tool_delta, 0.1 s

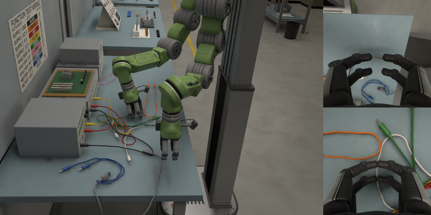R -74 777 1296, 29 96 -1, 0 -1 -100, 0, tips 18 -5 134, 18 7 134, -18 6 131, -18 -8 131. L 57 695 905, 0 100 1, 6 1 -100, 21, tips 18 18 131, 18 -18 131, -18 -18 131, -18 18 131. Base. Camera 781, 2 49 87, 100 -5 0

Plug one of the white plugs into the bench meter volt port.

R501496501501501500500t500519482i500471474m500476481r500524481 L500500500500500500501t500500500i500500500m500499501r500500501 B500500500
